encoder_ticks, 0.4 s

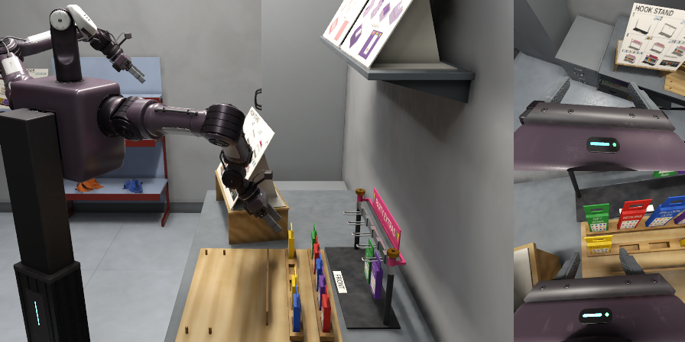R joints 34 97 -67 121 -51 -51 170, 358 -526 136, 31 -57 -76, -88 -48 0, 74. L joints 143 58 -121 97 -54 31 97, 587 221 510, 48 -50 -72, -72 -69 0, 110. Torso joints 850. Base. Camera -929 -1208 827, 81 48 -33, 51 -86 0
2434,3153,1283,3428,1465,1466,3979,74,3679,2713,666,3147,1438,2405,3151,110,850,0,0,2048

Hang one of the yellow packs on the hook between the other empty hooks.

2422,3144,1274,3397,1513,1472,3939,74,3678,2713,666,3147,1439,2405,3151,110,850,0,0,2048
